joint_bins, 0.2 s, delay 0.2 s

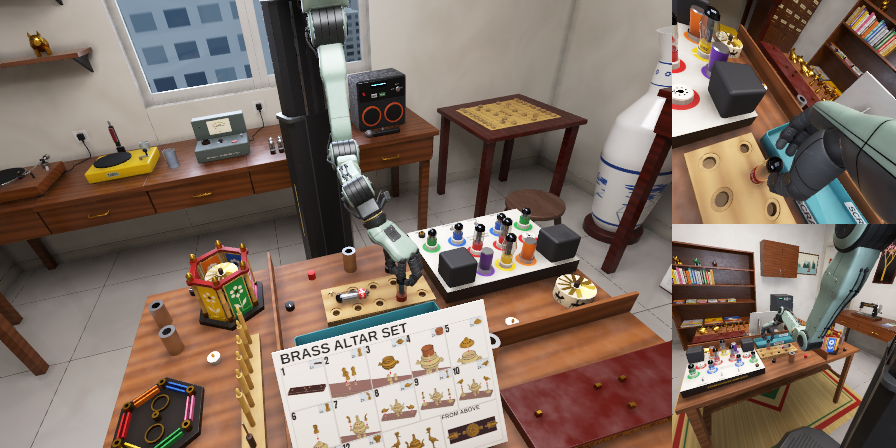R joints 29 16 87 23 -74 -38, 620 -196 121, 0 0 -100, 99 16 0, 38, tips 20 27 149, 31 85 150, 8 85 150, -13 48 79. Torso joints 718. Base. Camera 1174 -711 818, -71 42 -56, 56 82 -10

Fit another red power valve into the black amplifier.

128 128 124 128 131 126 69 128 126 128 128 128 128 128 128 128 128 128 129 128 128 128 128
